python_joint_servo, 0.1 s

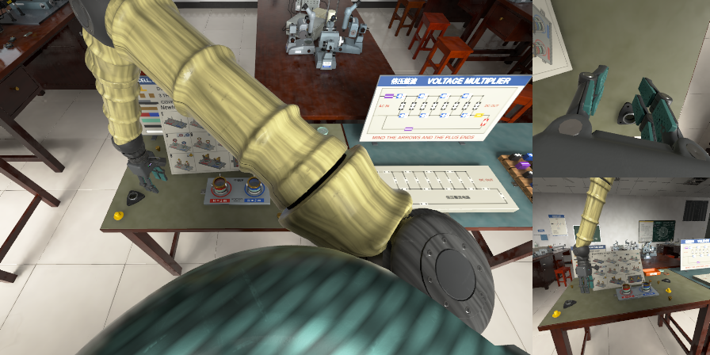R joints 112 -10 10 84 -11 -30 -12, 799 -34 69, -2 0 -100, -56 83 0, 50. Torso joints 808. Base. Head -38 54. Camera 108 -45 833, 47 -36 -81, -62 -79 0
arm.servo_j([1.962, -0.172, 0.167, 1.461, -0.184, -0.521, -0.209])
arm.gripper.move(0.050)
torso.move(0.808)
base.move(0.000, 0.000, 0.000)
head.move(-0.663, 0.937)

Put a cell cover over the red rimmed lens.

arm.servo_j([1.908, -0.186, 0.221, 1.347, -0.268, -0.585, -0.363])
